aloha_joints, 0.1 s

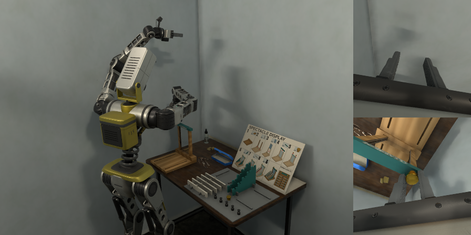R joints 88 -3 -85 50 85 -92 -146, 540 27 275, 0 0 -100, -31 95 0, 24. L joints 135 12 -74 60 -105 64 37, 538 -8 848, 90 -39 -17, -39 -92 0, 48. Torso joints 455. Base. Camera -1162 -1115 1018, 78 53 -33, 54 -84 -6
[2.364, 0.209, -1.294, 1.050, -1.835, 1.122, 0.641, 0.44, 1.540, -0.044, -1.483, 0.869, 1.489, -1.612, -2.551, 0.22, 0.455, 0.000, 0.000, 0.000]

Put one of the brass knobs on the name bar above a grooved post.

[2.360, 0.214, -1.297, 1.062, -1.838, 1.121, 0.649, 0.44, 1.538, -0.043, -1.494, 0.868, 1.491, -1.604, -2.089, 0.00, 0.457, 0.000, 0.000, 0.000]
